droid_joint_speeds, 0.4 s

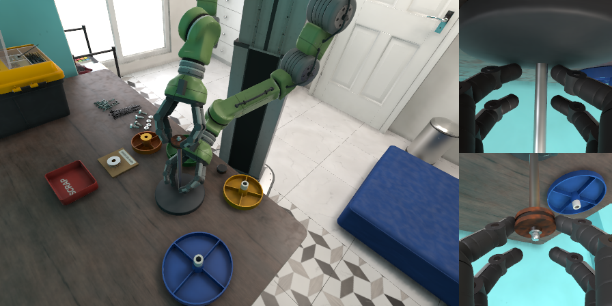R joints -24 -11 39 88 143 95 74, 560 -19 233, 58 11 -80, -18 98 0, 33, tips 18 -24 148, 18 25 147, -18 22 147, -18 -22 146. L joints -37 0 4 69 115 37 150, 553 -26 46, 84 -9 -53, 10 99 -1, 27, tips 18 22 145, 18 -21 145, -18 -25 146, -18 25 146. Torso joints 800. Base. Camera 932 227 632, -69 -21 -69, -40 91 12

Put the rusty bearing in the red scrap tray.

[0.00, 0.00, 0.00, 0.00, 0.00, 0.00, 0.00, 0.89, 0.000, 0.104, -0.084, 0.000, -0.134, -0.130, 0.000, -0.125, -0.100, 0.000, 0.126, -0.098, 0.00, 0.00, 0.00, 0.00, 0.00, 0.00, 0.00, 0.72, 0.000, 0.000, 0.000, 0.000, 0.000, 0.000, 0.000, 0.000, 0.000, 0.000, 0.000, 0.000, 0.000, 0.000, 0.000, 0.000]
